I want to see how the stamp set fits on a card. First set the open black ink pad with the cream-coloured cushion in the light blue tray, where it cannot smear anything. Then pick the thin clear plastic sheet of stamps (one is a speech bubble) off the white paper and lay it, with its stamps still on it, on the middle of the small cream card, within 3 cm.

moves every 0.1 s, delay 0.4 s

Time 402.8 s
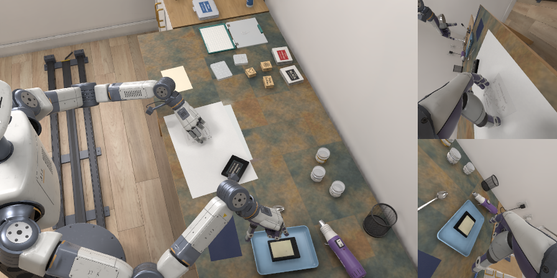C554 R544794368505594466599500514072t515487623i515606624m506543574r490540566l479539560e460772326 L489826491546587515460505592079t515500624i524406625m506406625r490460566l479461560e380798515

L500500500
hold
hold
hold
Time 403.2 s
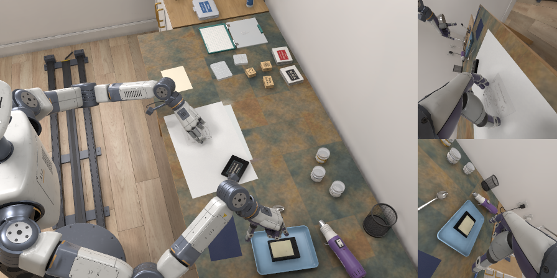C554 R544794368505594466599500514072t515487623i515606624m506543574r490540566l479539560e460772326 L489827491546587515460505592079t515501624i524406625m506406625r490460566l479461560e380798515

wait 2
Lt500494500i500505500m500505500
hold
Lt500494500i500505500m500505500
Lt500498500i500501500m501501500
Lt500494500i500503500m500502499r500500499l500500499
Lt501490500i500505500m500504499r500500497l500500497
hold
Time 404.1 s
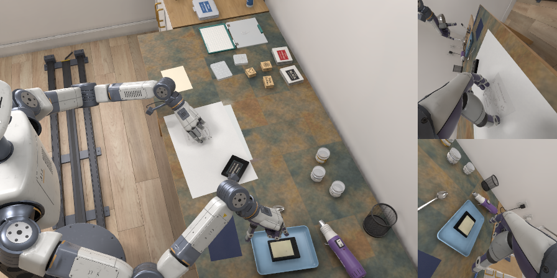C554 R544794368505594466599500514072t515487623i515606624m506543574r490540566l479539560e460772326 L489827491546587515460505592070t515496624i524410625m506411625r490460566l479461560e380798515

Lr500500497l501500497
Lr500500497l501499497
Lt501493500i499506500m500499500r500500497
Lt501494501m500499501r500500497l500500498
